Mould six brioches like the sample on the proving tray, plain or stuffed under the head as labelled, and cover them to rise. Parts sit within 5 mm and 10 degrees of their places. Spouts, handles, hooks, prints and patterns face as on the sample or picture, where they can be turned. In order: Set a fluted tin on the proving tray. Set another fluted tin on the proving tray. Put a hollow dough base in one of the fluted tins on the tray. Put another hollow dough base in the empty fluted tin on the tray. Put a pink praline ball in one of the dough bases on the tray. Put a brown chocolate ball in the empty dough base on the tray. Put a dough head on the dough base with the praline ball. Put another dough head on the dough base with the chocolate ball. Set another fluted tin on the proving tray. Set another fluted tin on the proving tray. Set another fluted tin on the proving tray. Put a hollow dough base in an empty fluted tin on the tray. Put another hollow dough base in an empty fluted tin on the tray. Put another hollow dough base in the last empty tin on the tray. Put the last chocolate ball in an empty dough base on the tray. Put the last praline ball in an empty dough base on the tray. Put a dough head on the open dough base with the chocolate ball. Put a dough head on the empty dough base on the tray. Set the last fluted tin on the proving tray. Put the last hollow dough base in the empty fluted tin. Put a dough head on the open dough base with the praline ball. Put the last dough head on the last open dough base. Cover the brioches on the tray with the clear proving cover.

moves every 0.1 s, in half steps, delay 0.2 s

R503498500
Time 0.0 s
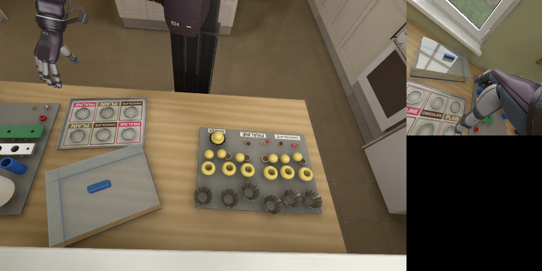C561 R407620366500600500474500404081t513490603i518589604m503590605r489590602l476588586e390585452

hold
Ri501500500r500491501l500498501
Rm501500500r500464495l502480506
R503500503i502500500m502500500r502446473l505455497
Rr502456456l506448473
Rl504467460
Rl502489468
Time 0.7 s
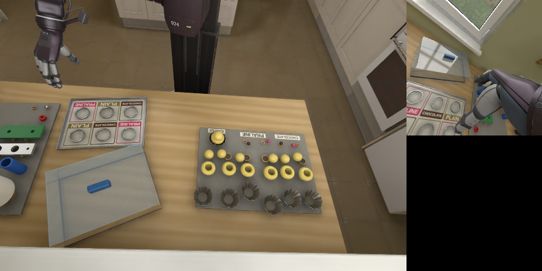C561 R407621366500600500474500403081t513490603i519589604m505590605r490543588l479554589e390585452

Rl500500488
Rr500500498l501500498
Rr500500498l500500498 B500505505
Rl500500498 B499517519
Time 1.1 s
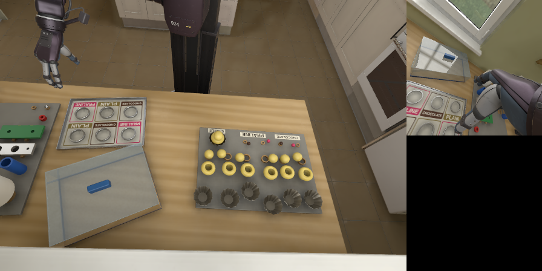C561 R407621366500600500474500404081t513489603i520589604m505590605r491533559l482532552e390585452

Rr500500498 B497533535
Rl500500499 B496546549
B496553557
Rr500501499 B495553558
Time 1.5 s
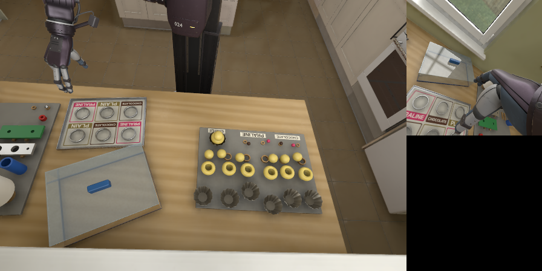C561 R424621358501600500481500402081t513489603i520589604m505590605r491533557l482532551e407585440

B495547551
B497534537
B499519521
R490500501 B500509511
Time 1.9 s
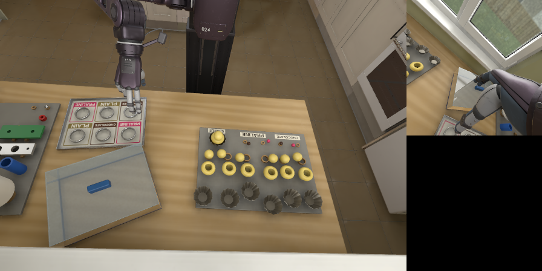C561 R471620345500600500497500400081t513489603i520589604m505590605r491534556l482532550e435585424

B503514517
B506529533
B508544548
B509552557
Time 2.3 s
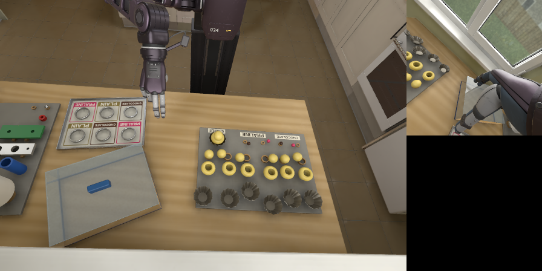C561 R482621342501600500503500400081t513489603i520589604m505590605r491534556l482532550e447585417

B509554559
B508547551
B506535538
B504520522
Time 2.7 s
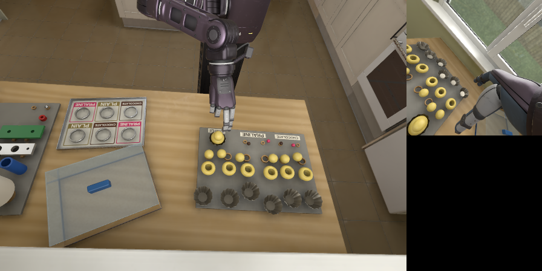C561 R534620333499600500519500402081t513489603i520589604m505590605r491534556l482532550e483585402

B503509511
B507513516
B513526532
B518540547
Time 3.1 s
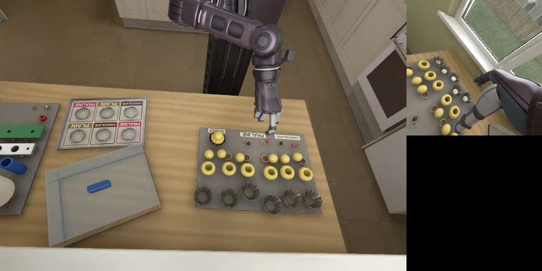C561 R551620332500600500526500403081t513489603i520589604m505590605r491534556l482532550e495585397

B521548556
B522550558
B520544551
B515533539
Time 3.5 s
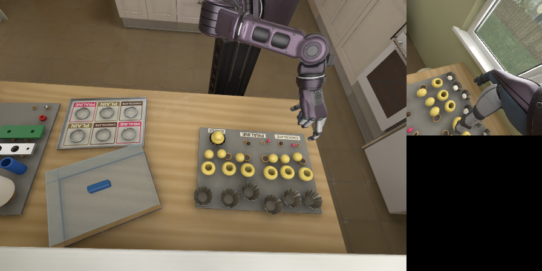C561 R594620329500600500540500408081t513489603i520589604m505590605r491534556l482532550e532585385

B508519523
hold
hold
hold
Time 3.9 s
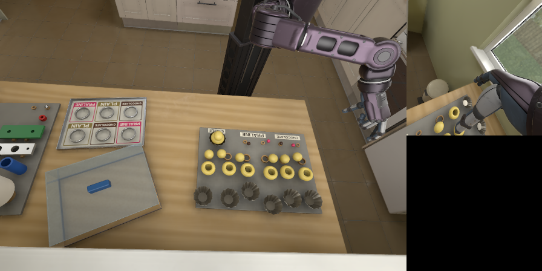C561 R623620331500600500548500413081t513489603i520589604m505590605r491534556l482532550e550585381

hold
hold
hold
hold
